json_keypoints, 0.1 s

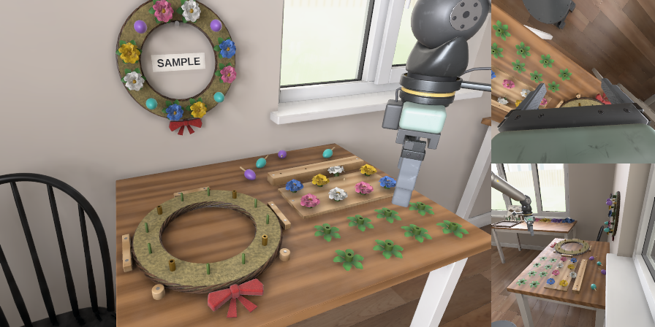R 457 180 229, 0 0 -100, 0 100 0, 110. Base. Camera 483 645 454, 42 -79 -45, -88 -47 0
{"arm": {"points": [457.4, 180.2, 349.5, 457.5, 115.2, 229.5, 457.5, 245.2, 229.5]}, "base": [0.0, 0.0, 0.000]}

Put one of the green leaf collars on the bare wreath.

{"arm": {"points": [457.5, 180.2, 326.5, 457.5, 115.2, 206.5, 457.5, 245.2, 206.5]}, "base": [-0.1, -0.1, 0.000]}
